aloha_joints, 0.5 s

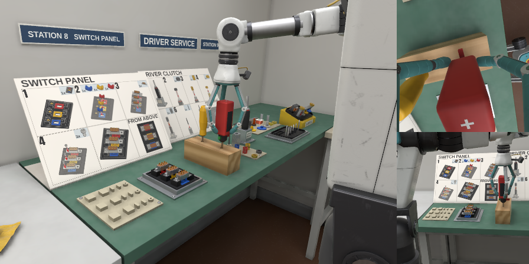R joints 113 81 -120 109 -90 81 81, 414 -392 134, 0 1 -100, -60 80 0, 42, tips 0 -27 199, 24 15 199, -23 15 199. Torso joints 378. Camera 32 340 377, 52 -80 -30, -83 -55 4
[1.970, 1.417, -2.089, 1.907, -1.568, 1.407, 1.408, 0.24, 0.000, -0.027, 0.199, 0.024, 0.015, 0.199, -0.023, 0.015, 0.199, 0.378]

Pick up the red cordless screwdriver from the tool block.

[1.987, 1.423, -2.072, 1.914, -1.560, 1.438, 1.409, 0.16, 0.000, -0.005, 0.192, -0.004, -0.003, 0.189, 0.005, -0.002, 0.189, 0.378]
